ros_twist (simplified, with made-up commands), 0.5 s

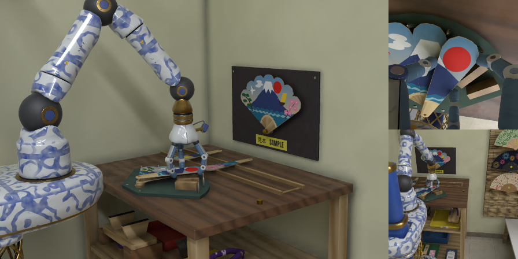R 469 -75 49, 4 5 -100, -36 -93 -6, 72, tips 0 -37 147, 40 25 146, -40 25 146. Base. Camera -391 -1358 473, 56 80 -19, 82 -58 -3

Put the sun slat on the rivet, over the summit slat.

twist: {linear: {x: 0.000, y: 0.000, z: -0.018}, angular: {x: 0.00, y: -0.01, z: 0.00}}
gripper: {position: 0.068}
thumb: {thumb_x: 0.000, thumb_y: 0.000, thumb_z: 0.000}
index: {index_x: 0.000, index_y: 0.000, index_z: 0.000}
middle: {middle_x: 0.000, middle_y: 0.000, middle_z: 0.000}
cmd_vel: {linear: {x: 0.000, y: 0.000}, angular: {z: 0.000}}
